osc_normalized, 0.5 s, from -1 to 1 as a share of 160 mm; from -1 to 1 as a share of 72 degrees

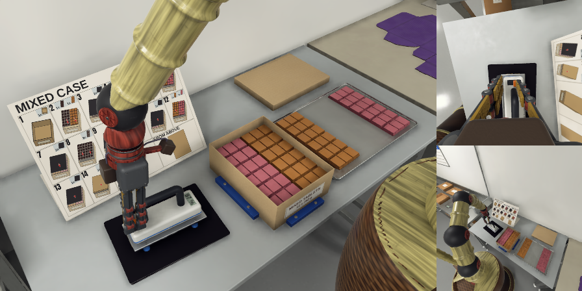R 494 404 116, 1 13 -99, 99 -11 -1, 32. Base. Camera -6 545 778, 58 -43 -69, -60 -80 -1

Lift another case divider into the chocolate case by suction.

[-0.072, 0.013, -0.050, 0.000, 0.000, 0.000, 0.51, 0.000, 0.000, 0.000]
